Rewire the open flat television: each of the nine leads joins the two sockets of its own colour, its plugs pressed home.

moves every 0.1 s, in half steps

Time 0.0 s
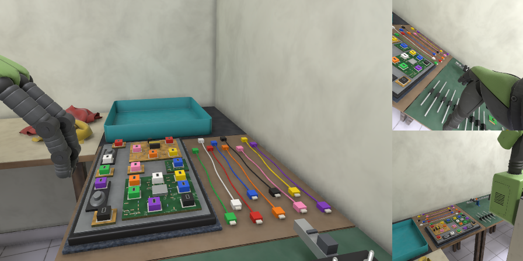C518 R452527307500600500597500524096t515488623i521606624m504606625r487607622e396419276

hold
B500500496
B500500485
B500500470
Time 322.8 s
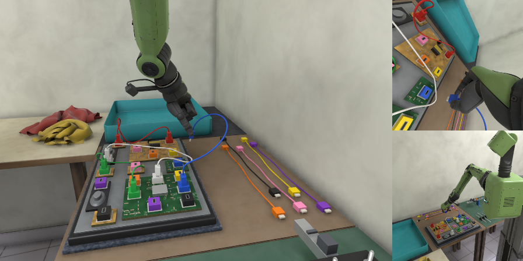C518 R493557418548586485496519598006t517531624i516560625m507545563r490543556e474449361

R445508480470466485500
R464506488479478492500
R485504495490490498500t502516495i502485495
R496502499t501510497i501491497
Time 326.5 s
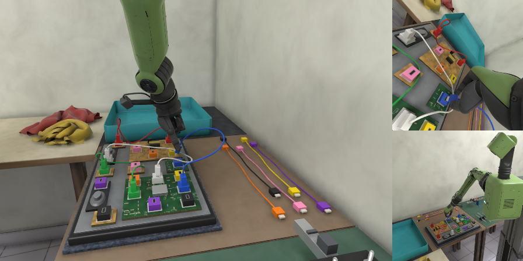C518 R485566415532595495486510599007t517530624i515561626m507545563r490543556e471458351

R512506500516490511500
R508506499517490509500
R504508501514494498500
R500512502510498488500
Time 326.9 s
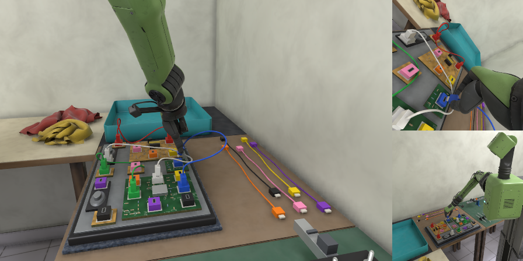C518 R487567416527596508480498598007t517530624i515561626m507545563r490543556e468465344

R498512502506502487500
R496510499504502489500
R498508500
R498506500501500496500
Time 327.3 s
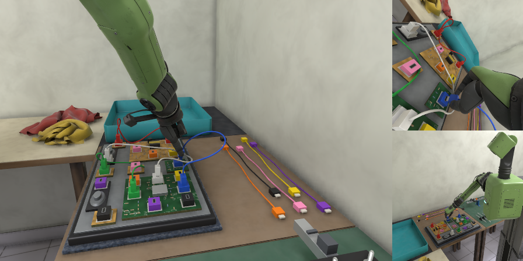C518 R487570416535593511480496598007t517530624i515561626m507545563r490543556e464472339

R498504500
R496502499
R494502499t502511497i502489497
R494502499500500502500t502512497i502488496
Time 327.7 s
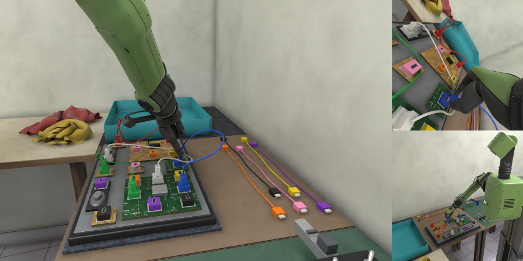C518 R486570416536593511480496598007t516531624i515561626m507545563r490543556e464473339

R494502497t503514496i503486495
R492502497500500502500t503516495i503484494
R490502498500500502500t503518494i503483494
R490504498t503519494
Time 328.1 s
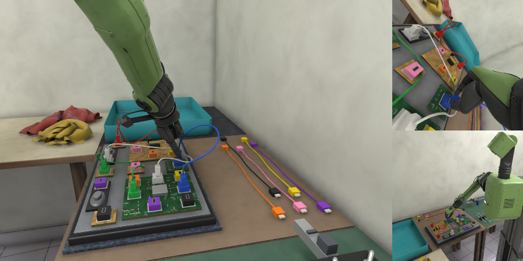C518 R485570416535593511480496598007t516531624i516560625m507545563r490543556e463472339

R490504498500500502500
R488504498i502482493
R490504498
R494504499
